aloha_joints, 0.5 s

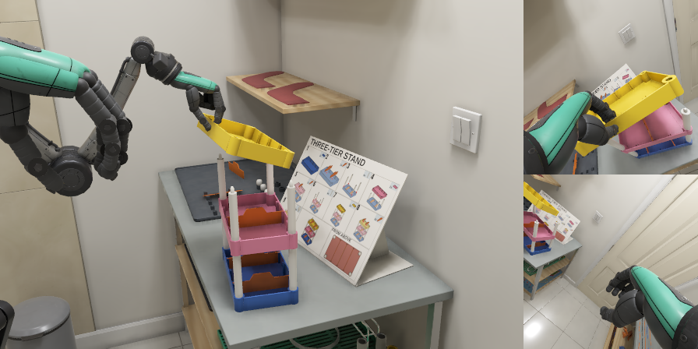R joints 69 43 -25 86 76 -91 -13, 552 -246 547, 12 11 -99, 75 64 16, 29, tips 15 25 124, 21 69 125, 4 69 125, -12 70 122, -28 72 109. L joints 21 22 25 121 11 -103 12, 446 449 406, 16 1 -99, -84 -51 -15, 0, tips 15 -40 124, 23 -54 126, 7 -53 125, -10 -43 56, -22 -42 51. Torso joints 429. Base. Camera 814 -630 694, -21 91 -34, 98 21 -4
[0.374, 0.390, 0.438, 2.107, 0.187, -1.800, 0.204, 0.00, 0.015, -0.040, 0.124, 0.023, -0.054, 0.126, 0.007, -0.053, 0.125, -0.010, -0.043, 0.056, -0.022, -0.042, 0.051, 1.201, 0.749, -0.444, 1.498, 1.329, -1.584, -0.221, 0.31, 0.015, 0.025, 0.124, 0.021, 0.069, 0.125, 0.004, 0.069, 0.125, -0.012, 0.070, 0.122, -0.028, 0.072, 0.109, 0.429, 0.000, 0.000, 0.000]

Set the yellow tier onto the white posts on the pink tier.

[0.110, 0.284, 0.542, 2.224, 0.298, -1.349, 0.052, 0.00, 0.017, -0.057, 0.117, 0.021, -0.044, 0.121, 0.006, -0.045, 0.121, -0.010, -0.043, 0.056, -0.021, -0.042, 0.051, 1.200, 0.750, -0.444, 1.499, 1.329, -1.583, -0.221, 0.31, 0.015, 0.025, 0.124, 0.021, 0.069, 0.126, 0.004, 0.069, 0.125, -0.012, 0.070, 0.122, -0.027, 0.072, 0.109, 0.430, 0.000, 0.000, 0.000]
